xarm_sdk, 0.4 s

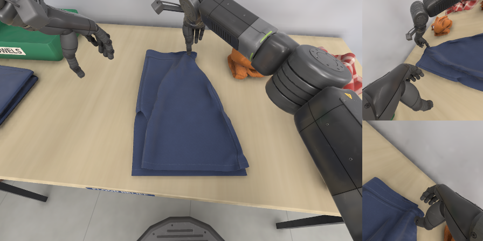R 745 -40 55, 0 0 -100, 100 -4 0, 46, tips 15 16 124, 21 77 125, 4 78 125, -13 78 121, -28 80 110. L 523 202 159, 0 0 -100, -81 59 0, 70, tips 15 -5 125, 21 -89 125, 4 -89 125, -13 -90 122, -28 -91 109. Base. Head -1 46. Camera 163 0 439, 56 -1 -83, -2 -100 0
right.set_servo_cartesian([744.8, -39.5, 55.0, 179.8, 0.2, 87.7])
right.set_gripper_position(411)
right.move_thumb(14.5, 16.2, 124.3)
right.move_index(20.9, 77.5, 125.0)
right.move_middle(3.9, 77.7, 125.2)
right.move_ring(-12.7, 78.2, 121.5)
right.move_little(-27.7, 79.8, 109.7)
left.set_servo_cartesian([523.2, 201.7, 158.5, -180.0, 0.1, -126.2])
left.set_gripper_position(616)
left.move_thumb(14.6, -4.7, 124.5)
left.move_index(21.4, -89.2, 125.1)
left.move_middle(3.6, -89.4, 125.4)
left.move_ring(-12.8, -89.8, 121.6)
left.move_little(-27.6, -90.9, 108.6)
base.move(0.0, 0.0, 0.0)
head.move(-1.0, 45.7)

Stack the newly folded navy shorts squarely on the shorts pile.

right.set_servo_cartesian([719.8, -60.4, 112.1, 179.8, -0.1, 91.4])
right.set_gripper_position(478)
right.move_thumb(15.0, 12.7, 124.3)
right.move_index(20.9, 81.8, 125.0)
right.move_middle(3.9, 82.2, 125.2)
right.move_ring(-12.7, 82.7, 121.5)
right.move_little(-27.7, 84.3, 109.1)
left.set_servo_cartesian([526.9, 180.2, 147.4, -180.1, -0.2, -119.6])
left.set_gripper_position(621)
left.move_thumb(14.7, -5.2, 124.5)
left.move_index(21.3, -88.7, 125.1)
left.move_middle(3.7, -88.8, 125.4)
left.move_ring(-12.7, -89.3, 121.6)
left.move_little(-27.9, -91.0, 108.3)
